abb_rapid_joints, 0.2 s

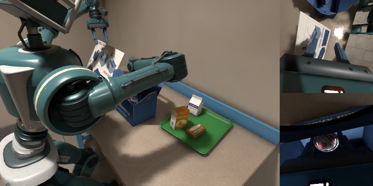R joints 100 13 -110 97 98 -71 85, 418 0 47, 0 0 -100, -8 -100 0, 63. L joints 118 64 -84 99 125 -106 -48, 393 276 325, -3 -34 -94, -100 8 0, 50. Torso joints 306. Base. Camera -58 -593 536, 57 66 -49, 77 -64 3
T_ROB_R: MoveAbsJ [100.1,12.7,-110.0,96.6,98.4,-71.3,85.5], vmax, fine, tool0;
T_ROB_R: g_MoveTo 62.8;
T_ROB_L: MoveAbsJ [117.6,64.2,-84.0,98.5,125.2,-105.6,-48.4], vmax, fine, tool0;
T_ROB_L: g_MoveTo 50.4;
Set_torso [305.7];
Set_base [0.0,0.0,0.0];

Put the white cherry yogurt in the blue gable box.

T_ROB_R: MoveAbsJ [100.0,12.6,-110.1,96.4,98.3,-71.3,85.4], vmax, fine, tool0;
T_ROB_R: g_MoveTo 77.8;
Set_base [-0.1,0.0,0.0];
